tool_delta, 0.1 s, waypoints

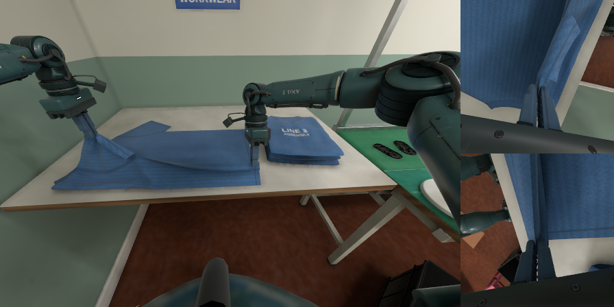R 79 334 383, 2 95 -31, -7 31 95, 4. L -429 241 412, 0 100 -1, 8 -1 -100, 4. Base. Head -4 38. Camera 400, 0 61 79, 100 0 0

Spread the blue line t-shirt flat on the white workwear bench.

R500506502504501500496 L500487510501499501502 B500500500
